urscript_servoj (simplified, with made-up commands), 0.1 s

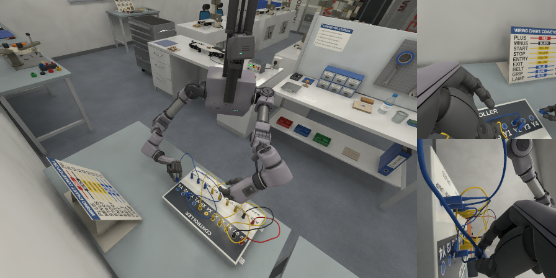R joints 8 39 117 97 -55 -93, 536 -227 115, 75 39 -53, -17 89 41, 2, tips 14 34 125, 21 57 126, 5 44 65, -12 42 57, -28 40 53. L joints 76 -9 50 47 -104 9, 659 7 284, -48 -49 -73, -79 60 12, 11, tips 15 -28 125, 22 -65 126, 5 -44 74, -11 -40 66, -27 -38 59. Torso joints 338. Base. Camera 1086 -59 936, -73 -3 -68, -10 99 6
right: servoj([0.1465, 0.6884, 2.0365, 1.6972, -0.9621, -1.6302])
right: rq_move(251)
right: set_thumb([0.014, 0.034, 0.125])
right: set_index([0.021, 0.057, 0.126])
right: set_middle([0.005, 0.044, 0.065])
right: set_ring([-0.012, 0.042, 0.057])
right: set_little([-0.028, 0.040, 0.053])
left: servoj([1.3305, -0.1517, 0.8658, 0.8141, -1.8090, 0.1638])
left: rq_move(225)
left: set_thumb([0.015, -0.028, 0.125])
left: set_index([0.022, -0.065, 0.126])
left: set_middle([0.005, -0.044, 0.074])
left: set_ring([-0.011, -0.040, 0.066])
left: set_little([-0.027, -0.038, 0.059])
set_torso([0.338])
set_base([0.000, 0.000, 0.0000])

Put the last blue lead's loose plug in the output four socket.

right: servoj([0.1519, 0.6907, 2.0817, 1.6047, -0.9243, -1.3719])
right: rq_move(255)
right: set_thumb([0.015, 0.042, 0.122])
right: set_index([0.020, 0.048, 0.123])
right: set_middle([0.005, 0.044, 0.064])
right: set_ring([-0.012, 0.042, 0.058])
right: set_little([-0.027, 0.040, 0.053])
left: set_thumb([0.014, -0.028, 0.125])
left: set_ring([-0.011, -0.041, 0.066])
set_base([0.000, 0.000, -0.0002])
